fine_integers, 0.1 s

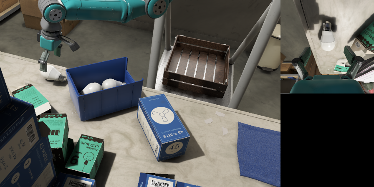R 856 -573 78, 0 -18 -98, 100 2 0, 96. Camera 1585 -58 713, -73 -15 -67, -27 96 8
85577,-57291,7849,21051,21491,-1866,9599

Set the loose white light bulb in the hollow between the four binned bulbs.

85726,-57769,5274,21155,21410,-1875,9600
